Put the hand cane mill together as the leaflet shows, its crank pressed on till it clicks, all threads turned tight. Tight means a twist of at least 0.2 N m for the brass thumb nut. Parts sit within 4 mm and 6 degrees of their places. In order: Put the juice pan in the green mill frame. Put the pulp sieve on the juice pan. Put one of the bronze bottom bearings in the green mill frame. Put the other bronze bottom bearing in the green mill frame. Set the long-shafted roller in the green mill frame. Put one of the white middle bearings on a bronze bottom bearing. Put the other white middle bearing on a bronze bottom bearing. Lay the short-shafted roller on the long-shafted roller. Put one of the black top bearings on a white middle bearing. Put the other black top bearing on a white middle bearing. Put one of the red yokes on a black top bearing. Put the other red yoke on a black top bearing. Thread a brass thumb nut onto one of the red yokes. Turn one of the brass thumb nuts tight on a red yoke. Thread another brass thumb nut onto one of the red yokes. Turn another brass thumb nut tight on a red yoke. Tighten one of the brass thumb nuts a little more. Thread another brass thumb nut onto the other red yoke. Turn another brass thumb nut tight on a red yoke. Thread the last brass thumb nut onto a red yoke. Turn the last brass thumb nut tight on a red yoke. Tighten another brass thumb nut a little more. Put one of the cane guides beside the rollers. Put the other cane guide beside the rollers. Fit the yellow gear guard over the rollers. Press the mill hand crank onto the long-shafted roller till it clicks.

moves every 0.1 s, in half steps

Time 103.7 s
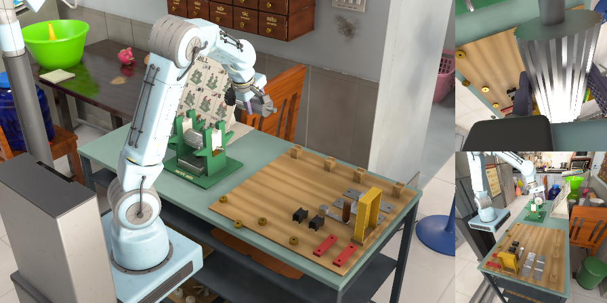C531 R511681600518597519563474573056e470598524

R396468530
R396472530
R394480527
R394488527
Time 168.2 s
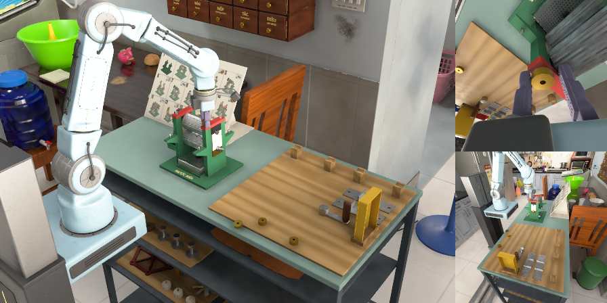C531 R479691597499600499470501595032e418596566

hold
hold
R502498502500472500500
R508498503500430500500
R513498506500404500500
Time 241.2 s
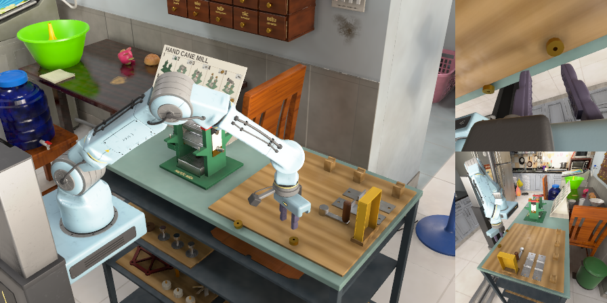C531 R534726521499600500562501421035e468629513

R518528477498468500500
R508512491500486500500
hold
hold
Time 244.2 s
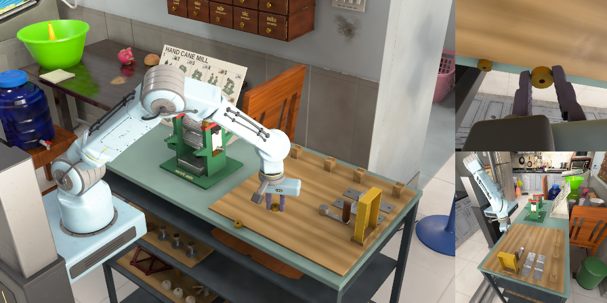C531 R523722535500600499598500481024e461622515

R446444568500432502500
R447444566500434502500
R446444570500436500500
R444444572502436500500
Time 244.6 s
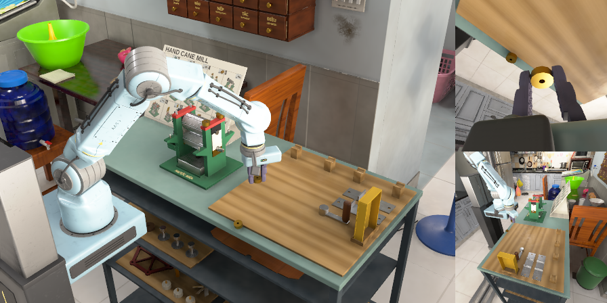C531 R511709550500600499595500532024e452612519

R444448568502438502500
R444446572500434502500
R444448572500436500500e467476515
R443450574500434500500
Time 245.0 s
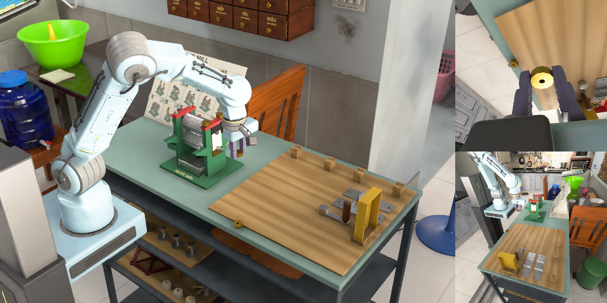C531 R499698565500600499569501572024e443606523

R444452572500432502500
R441454575500432502500
R441458575502434502500
R441462575502440502500
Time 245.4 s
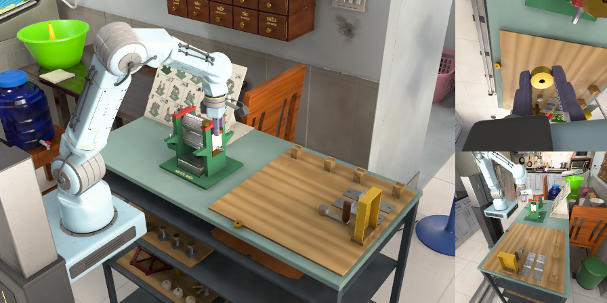C531 R486688581500600499524501597024e437602527

R441466577500440500500
R436470581500436500500
R436478579502434502500e513506518
R438484581502434502500e525510522
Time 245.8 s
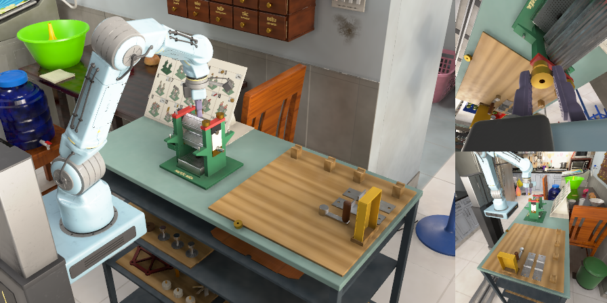C531 R473682598500600499476501597024e437601532

R438496579500434500500e531512531
R436508581500434500500
R446518570500444500500
R459522554500456500500
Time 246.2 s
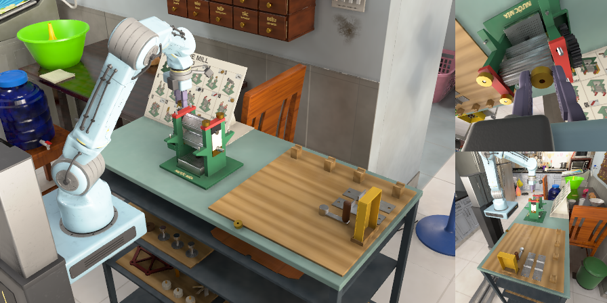C531 R461682613500600499438501578024e444604541

R472518534502472500500
R488508512502488500500
R498500502
hold
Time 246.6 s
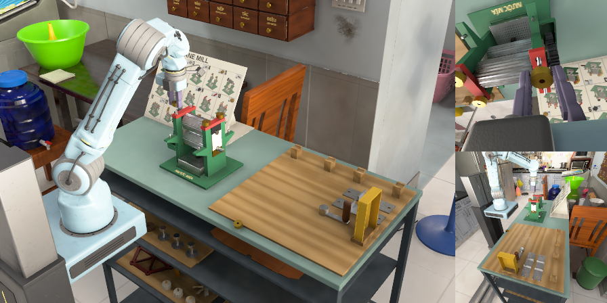C531 R456685620500600499425501566024e447606544

hold
R500510500500500502500
R500520500500498502500
R502520500
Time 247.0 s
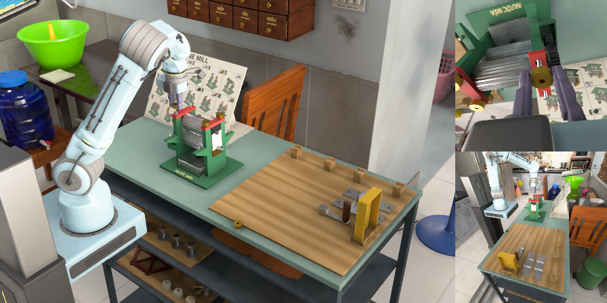C531 R456688620499600499424500565024e448606545

R500516500
R498516500
R500516500500506500500
R496514497500546500500
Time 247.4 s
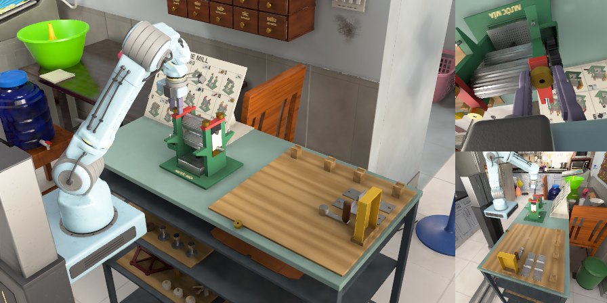C531 R456691619499600499428500570024e450607546

R492504497500586500500
R490502496500606500500
R490502498500612498500
R490502500500612500500e455478517
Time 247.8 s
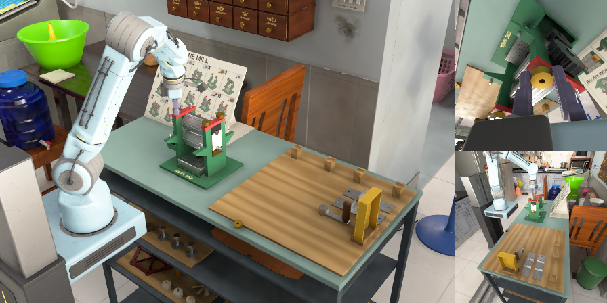C531 R454691618499600499499501600024e440602548

R489502502500614500500e458482520
R491502505500612500500e460484522
R491502507498610500500e464488522
R492502509498608500500
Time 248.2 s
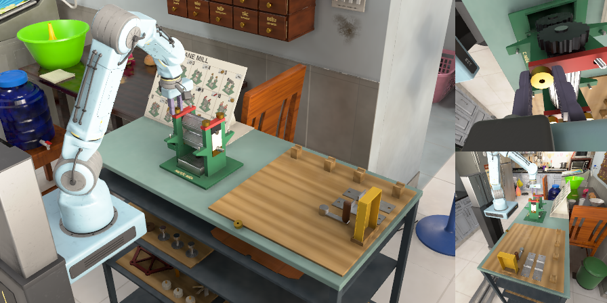C531 R452691619499600499574501567024e431598553

R494502509498606500500
R496502510498604500500
R498502510500606500500
R500502510500604500500
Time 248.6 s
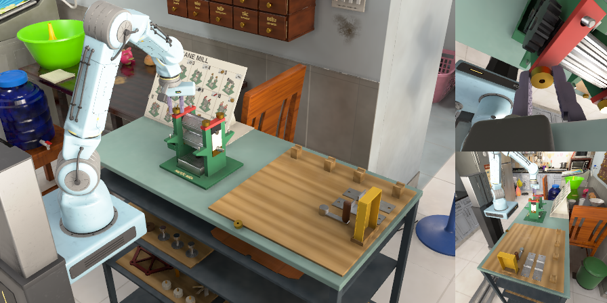C531 R451691622500600500600500496024e425597557

R502502511500604502500
R505502509500604502500
R505502509500604502500e500502514
R507502507500606502500e502502512
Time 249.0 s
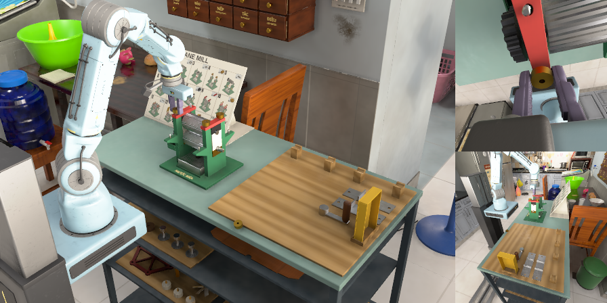C531 R452691624500600500568500426024e423597561

R509502506500608502500
R510502504500610502500
R510502502500608502500
R510502500500608502500
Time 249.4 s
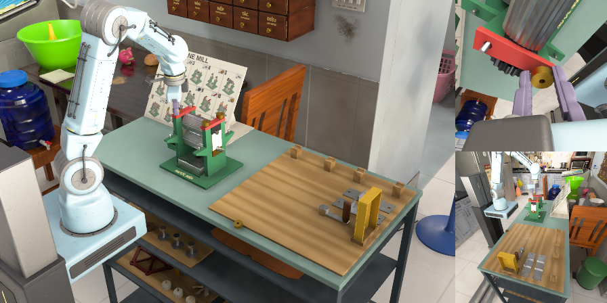C531 R454691624500600499493499400024e422597563

R511502498500608500500
R509502495500608500500
R507502495500608502500
R505502493500608500500
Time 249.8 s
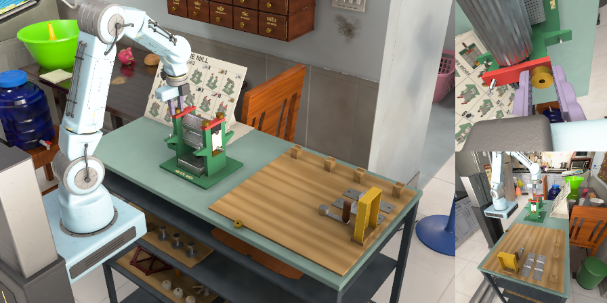C531 R456691623500600499429499430024e420597565

R506502491500608500500e494498499
R504502490500608500500
R502502490500608500500
R500502490500606500500
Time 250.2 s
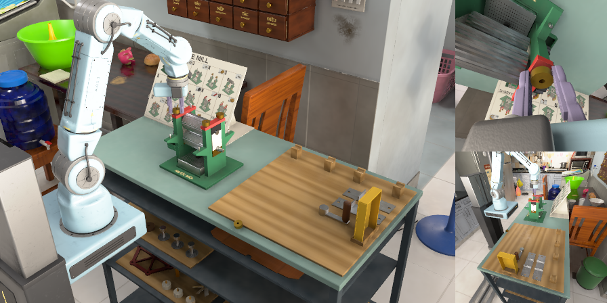C531 R457691621499600499401500513024e418596566

R497502491500606500500
R495502493500596500500
R497502495500560500500
hold
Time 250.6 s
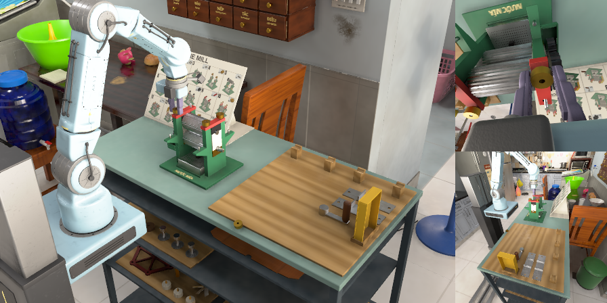C531 R456691619499600499423500564024e415595566

hold
R502502502500500500500
hold
R502502502500500500510
R502502502500500500507
hold
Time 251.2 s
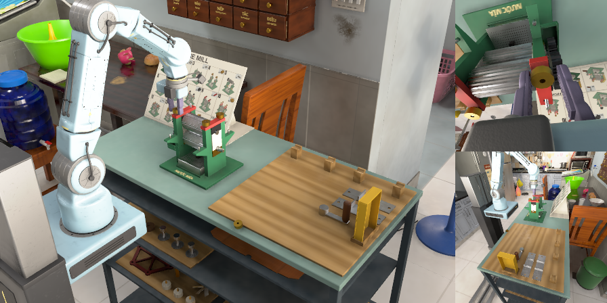C531 R456691619499600499424500564034e415596566

R498500500
R500500500500492500500
R504498503500456500500
R507498507500418500500
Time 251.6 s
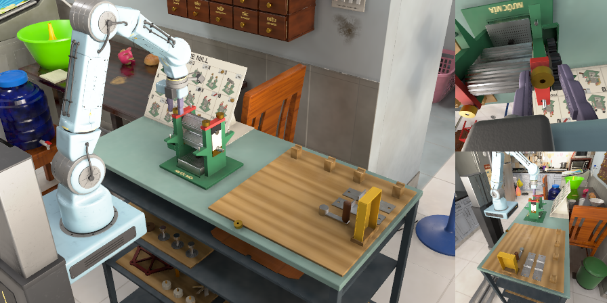C531 R457691620500600499415500553031e415596566

R506498511500398500500
R504500513500392500500
R500500514500390500500e521504497
R496500513500394500500e521504495
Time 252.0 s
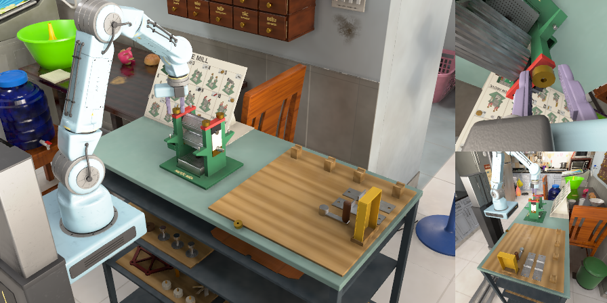C531 R457691622500600499403499476031e419596566

R494500511500394500500
R492500511500392500500
R490500511500392500500
R487500506500390500500
